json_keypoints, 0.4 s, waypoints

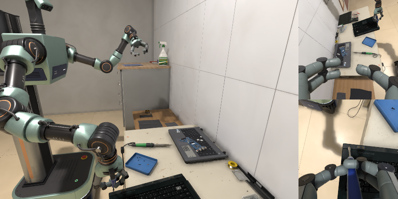R 427 -547 107, 0 23 -97, 95 29 7, 0, tips 0 -8 128, 12 0 127, -12 11 133. L 627 91 550, 25 -71 -66, -93 0 -36, 26, tips 0 22 130, 12 -21 131, -12 -21 131. Camera 486 -1007 575, 16 94 -30, 98 -17 -1
{"right": {"points": [426.9, -575.1, 223.7, 417.8, -550.3, 106.2, 436.9, -544.5, 107.7], "thumb": [0.0, -7.8, 127.8], "index": [11.5, 0.2, 126.7], "middle": [-11.5, 11.1, 133.2]}, "left": {"points": [596.7, 175.7, 629.7, 605.3, 91.0, 542.0, 648.6, 90.8, 558.8], "thumb": [0.0, 22.4, 129.8], "index": [11.5, -21.1, 130.9], "middle": [-11.5, -21.1, 130.8]}}

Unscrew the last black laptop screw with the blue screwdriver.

{"right": {"points": [413.2, -572.8, 224.5, 403.8, -539.8, 109.1, 420.4, -550.6, 106.3], "thumb": [0.0, 6.9, 117.8], "index": [11.5, -7.6, 121.8], "middle": [-11.5, -7.6, 121.0]}, "left": {"points": [596.7, 175.6, 629.7, 605.2, 90.9, 541.9, 648.7, 90.7, 558.7], "thumb": [0.0, 22.3, 129.8], "index": [11.5, -21.2, 131.0], "middle": [-11.5, -21.3, 131.1]}}
